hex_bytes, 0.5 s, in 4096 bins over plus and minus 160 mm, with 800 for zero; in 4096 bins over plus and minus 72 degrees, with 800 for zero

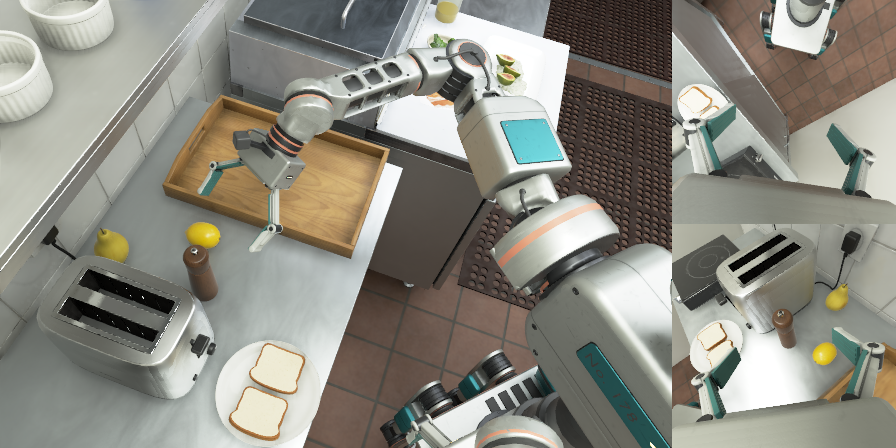R -121 841 508, -53 71 -46, -67 -2 74, 144. L 222 778 57, 0 100 0, 44 0 -90, 144. Camera 1945, 8 85 52, 100 -10 0

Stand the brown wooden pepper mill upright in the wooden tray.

7EE81B8407FB808813475800800800800800800000
